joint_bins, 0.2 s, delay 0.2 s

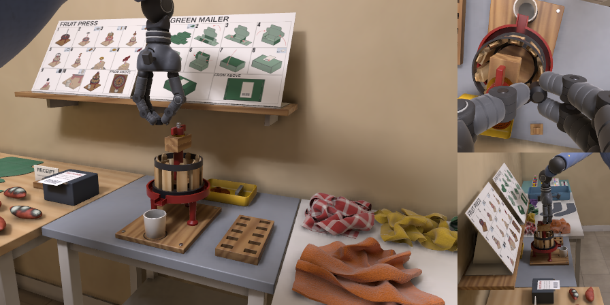R joints 142 15 -117 102 -69 46 59, 674 21 292, 0 -1 -100, -42 91 -1, 8, tips 0 -15 176, 15 15 177, -15 15 178. Torso joints 453. Base. Camera 141 -580 395, 79 56 -24, 59 -81 3

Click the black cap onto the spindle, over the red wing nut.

126 130 127 124 125 127 136 0 128 128 128 128 128 128 128 128 128 128 128 128 128
